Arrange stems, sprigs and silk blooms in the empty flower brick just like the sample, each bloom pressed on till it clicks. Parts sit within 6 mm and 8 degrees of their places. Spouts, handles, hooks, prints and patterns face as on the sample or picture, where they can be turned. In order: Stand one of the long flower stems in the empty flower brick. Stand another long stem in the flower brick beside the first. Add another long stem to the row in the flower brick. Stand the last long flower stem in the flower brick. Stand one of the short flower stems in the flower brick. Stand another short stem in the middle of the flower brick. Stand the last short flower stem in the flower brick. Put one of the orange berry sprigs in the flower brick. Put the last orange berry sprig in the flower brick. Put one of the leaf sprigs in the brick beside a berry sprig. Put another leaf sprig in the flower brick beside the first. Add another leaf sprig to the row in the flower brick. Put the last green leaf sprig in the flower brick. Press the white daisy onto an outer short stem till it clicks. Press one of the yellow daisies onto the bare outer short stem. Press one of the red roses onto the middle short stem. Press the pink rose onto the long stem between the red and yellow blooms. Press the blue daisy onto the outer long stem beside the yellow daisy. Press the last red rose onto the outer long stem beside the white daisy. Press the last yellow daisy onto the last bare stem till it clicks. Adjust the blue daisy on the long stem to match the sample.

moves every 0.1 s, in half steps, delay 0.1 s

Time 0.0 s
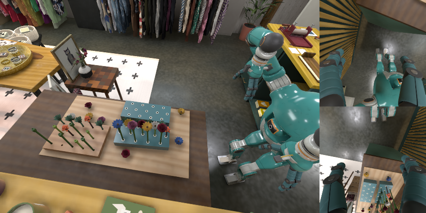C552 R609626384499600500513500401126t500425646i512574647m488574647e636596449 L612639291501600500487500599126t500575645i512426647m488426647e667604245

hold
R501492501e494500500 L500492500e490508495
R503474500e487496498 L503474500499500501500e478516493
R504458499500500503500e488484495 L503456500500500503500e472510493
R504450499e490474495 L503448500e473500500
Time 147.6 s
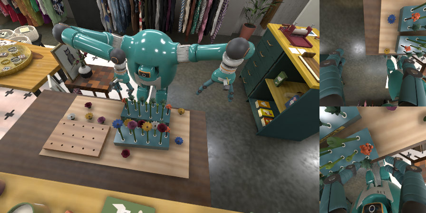C552 R452659400499600498411500546056t500462645i512536647m488536646e387593431 L568625366501600500402500519126t500575645i512426647m488426647e607600421

R399490472500496500500
R399504472500494500500e451520544
R401514471501494501500e457520542
R401524471501494501500e464522535
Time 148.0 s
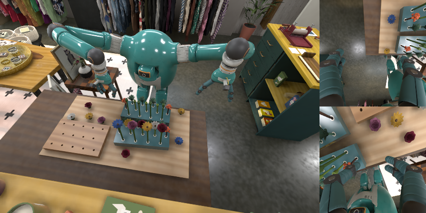C552 R433657395500600498410501543057t500462645i512537647m488536646e373598441 L568625366501600500402500519126t500575645i512426647m488426647e607600421

R404532471500494500500
R404532471500494500500
R402538472500494500500
R405536472499494501500
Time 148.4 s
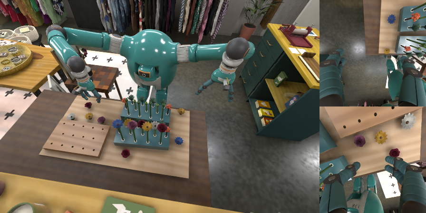C552 R408665388500600499407500538057t500462645i512537647m488536646e366604449 L568625366501600500402500519126t500575645i512426647m488426647e607600421

R405534472499494501500
R405534472500494500500
R405534472500494500500
R412536474e496514498
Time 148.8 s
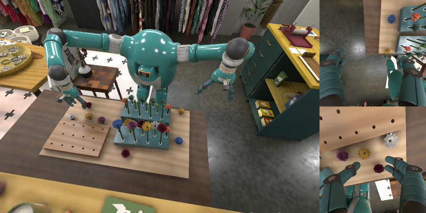C552 R390671382500600499406501534057t500462645i512537647m488536646e362610452 L568625366501600500402501519126t500575645i512426647m488426647e607600421

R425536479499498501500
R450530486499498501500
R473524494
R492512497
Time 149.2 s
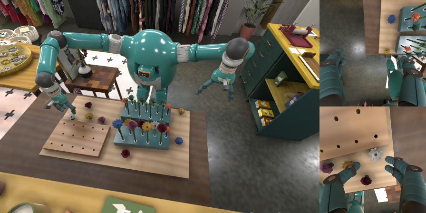C552 R374679378501600499405501532057t500462645i512537647m488536646e361613452 L568625366501600500402501519126t500575645i512426647m488426647e607600421

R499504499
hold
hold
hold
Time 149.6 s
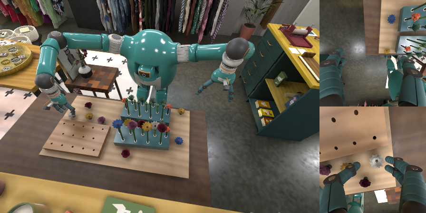C552 R373680377500600499405501532057t500462645i512537647m488536646e361614451 L568625366501600500402501519126t500575645i512426647m488426647e607600421

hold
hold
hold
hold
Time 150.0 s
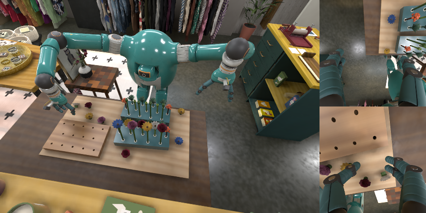C552 R373680377500600499405501532057t500462645i512537647m488536646e361614451 L568625366501600500402501519126t500575645i512426647m488426647e607600421

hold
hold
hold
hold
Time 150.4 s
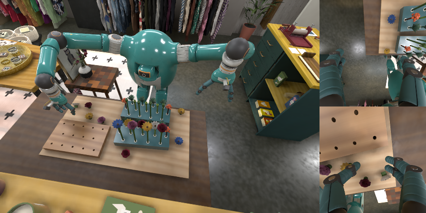C552 R373680377500600499405501532057t500462645i512537647m488536646e361614451 L568625366501600500402501519126t500575645i512426647m488426647e607600421

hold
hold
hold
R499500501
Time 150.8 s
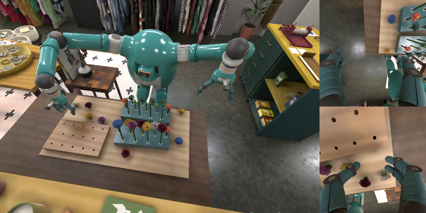C552 R373680377500600499405501532057t500462645i512537647m488536646e361614452 L568625366501600500402501519126t500575645i512426647m488426647e607600421

R500492506500504500500
R499484511500512500500
R498478515500522500500
R499476520500530500500
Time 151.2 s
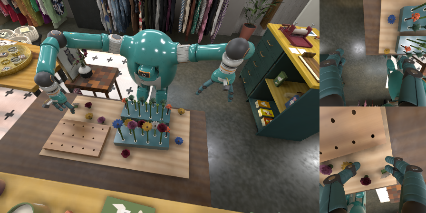C552 R372678379500600499408501538057t500462645i512537647m488536646e360613453 L568625366501600500402501519126t500575645i512426647m488426647e607600421

R499476520501532501500
R499480520503534500500
R499484520501534499500
R497486521500536500500
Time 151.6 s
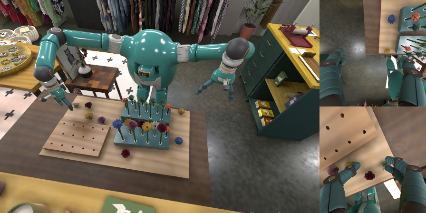C552 R372674383500600500418500557057t500462645i512537647m488536646e359611457 L568625366501600500402501519126t500575645i512426647m488426647e607600421

R497490521500536500500
R496492522500534500500
R497498524500534500500
R495502524500534500500
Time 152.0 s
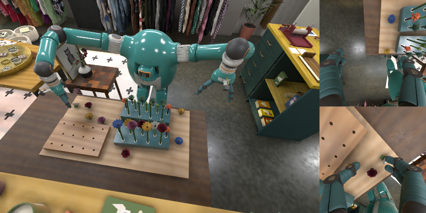C552 R371671388500600499439500579057t500462645i512537647m488536646e358610462 L568625366501600500402501519126t500575645i512426647m488426647e607600421

R495506524500534500500
R497508524500534500500
R499514523503534500500e498496515
R496520520503534500500
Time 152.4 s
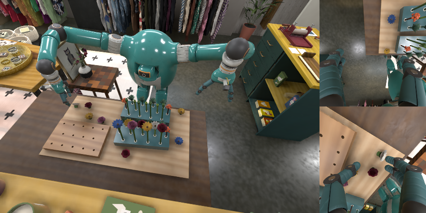C552 R370672393499600499459501591057t500462645i512537647m488536646e356611467 L568625366501600500402501519126t500575645i512426647m488426647e607600421

R498524515500532500500
R499528511500528500500
R498526507500518500500
R500522503500508500500
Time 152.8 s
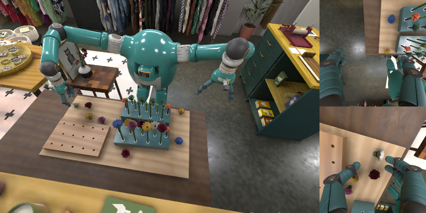C552 R370678397499600500482500598057t500462645i512537647m488536646e356611470 L568625366501600500402501519126t500575645i512426647m488426647e607600421

R500514500
hold
hold
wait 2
R499516501
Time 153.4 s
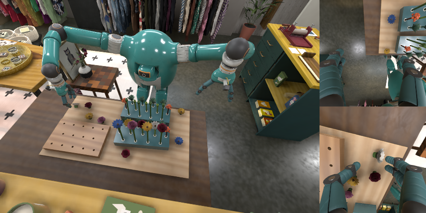C552 R370681397499600500486500599057t500462645i512537647m488536646e355612470 L568625366501600500402501519126t500575645i512426647m488426647e607600421

R500532500
R502540496
R502538487
R501522483
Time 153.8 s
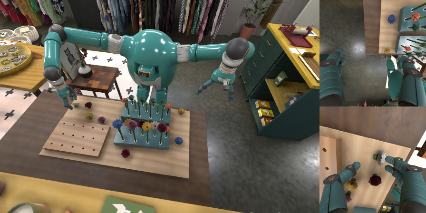C552 R370686397499600500485500599057t500462645i512537647m488536646e355613468 L568625366501600500402501519126t500575645i512426647m488426647e607600421

R502504482
R504496480
R503496479
R503498479
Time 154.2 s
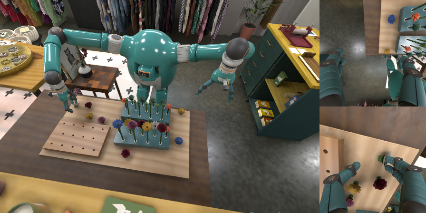C552 R371689392500600500485500599057t500462645i512537647m488536646e356614464 L568625366501600500402501519126t500575645i512426647m488426647e607600421

R503500479
R504504480
R502504482e507498483
R502492485e508490488
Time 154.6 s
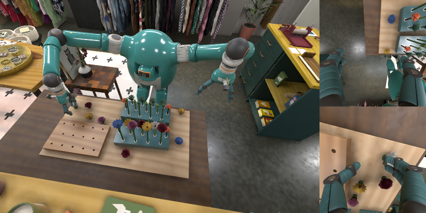C552 R371689388500600500485500599057t500462645i512537647m488536646e357614460 L568625366501600500402501519126t500575645i512426647m488426647e607600421

R501478489
R502472496
R501470499
R500480500
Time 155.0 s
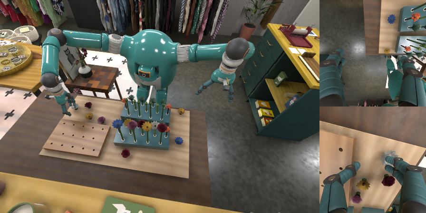C552 R372685386500600500485500599057t500462645i512537647m488536646e358613458 L568625366501600500402501519126t500575645i512426647m488426647e607600421

hold
hold
hold
R498488504500506500500
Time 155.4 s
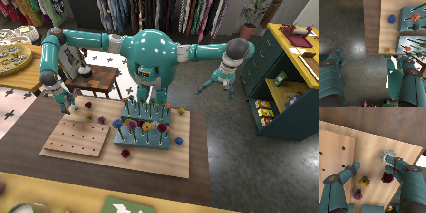C552 R372683385500600500485500599057t500462645i512537647m488536646e358612458 L568625366501600500402501519126t500575645i512426647m488426647e607600421

R498474507500510500500
R499462514500518500500
R499460525500526500500
R495470537500530500500
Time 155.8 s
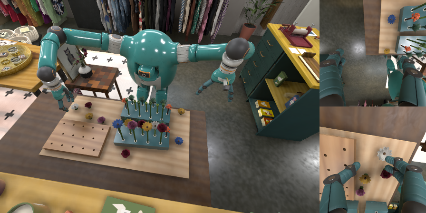C552 R371677388500600500496500600057t500462645i512537647m488536646e358611461 L568625366501600500402501519126t500575645i512426647m488426647e607600421

R492490542500530500500
R494512535500528500500
R496530525500524500500
R499532514500516500500
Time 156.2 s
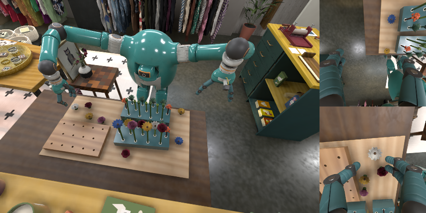C552 R370676396499600499518501598057t500462645i512537647m488536646e356610469 L568625367501600500402501519126t500575645i512426647m488426647e607600421

R500526506500508500500
hold
R500504500
R500500500500500500500
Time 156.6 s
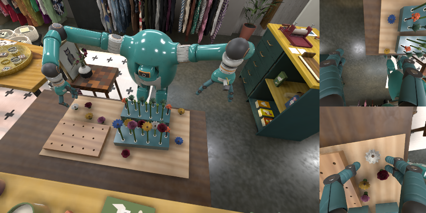C552 R370681397499600499524501597057t500462645i512537647m488536646e355611470 L568625366501600500402501519126t500575645i512426647m488426647e607600421

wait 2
R501516499
R501534499
R500550500
R500554500t500504500i500496500m500496500
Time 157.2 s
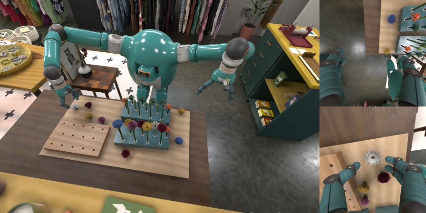C552 R370685397499600499524501597057t500462645i512537647m488536646e355612469 L568625366501600500402501519126t500575645i512426647m488426647e607600421

R500544500t500505500i500495500m500495500
R500530500t500505500i500495500
R500516500t500505500i500495500m500495500
Rt500505500i500495500m500496500
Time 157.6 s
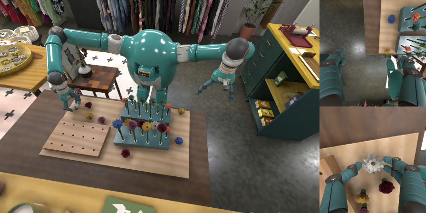C552 R370694397499600500524501597048t500467646i512532647m488532646e355615468 L568625366501600500402501519126t500575645i512426647m488426647e607600421

Rt500505500i500495500m500496500
Rt500501500i500495500m500496500
Rt500503499i500498499m500499500
Rt500508498i500495499m500496499
Rt500514496i500492498m500493498
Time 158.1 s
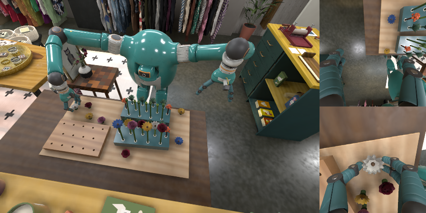C552 R370694397499600499524501597042t500469646i512528647m488529646e355615467 L568625366501600500402501519126t500575645i512426647m488426647e607600421

Rt500514496i500490498m500491498
Ri500489498m500490498
hold
R501498501i500489497m500490498
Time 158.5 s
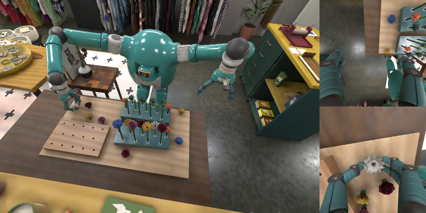C552 R370694397499600499524501597037t500473644i512527646m488527646e355615468 L568625366501600500402501519126t500575645i512426647m488426647e607600421

R503484500
R509466498
R534452493t500512497i500491498e507478496
R564446491e511478482
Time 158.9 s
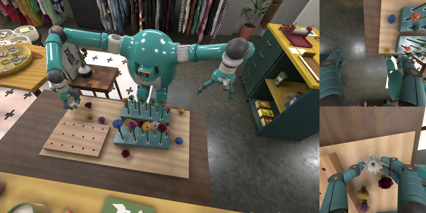C552 R371691397499600499524501597035t500474644i512525646m488525646e355614468 L568625366501600500402501519126t500575645i512426647m488426647e607600421

R583446487e513480472
R591450488
R594452491
R594456494
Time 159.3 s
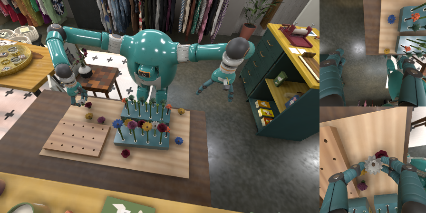C552 R388679394499600499524501597033t500475644i512525646m488525646e358609463 L568625366501600500402501519126t500575645i512426647m488426647e607600421

R595456495
R595458498i500491498m500491498e531472456
R596458502e533470456
R596460505e536470457
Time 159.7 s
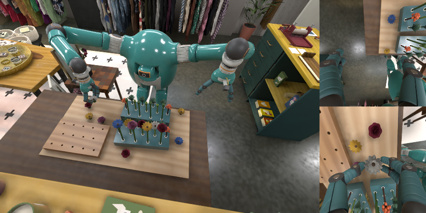C552 R411668394499600499524501597033t500475644i512525646m488525646e363604453 L568626366501600501402501519126t500575645i512426647m488426647e607600421

R595460506
R596464508
R597464506
R597466506
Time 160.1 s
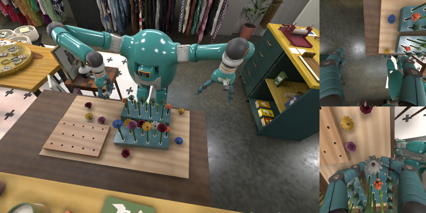C552 R433660395499600499524501597033t500475644i512525646m488525646e373598443 L568625366501600500402501519126t500575645i512426647m488426647e607600421

R599468505e565468455
R599470502e573468456
R601472498e577472457
R601476495e580476460
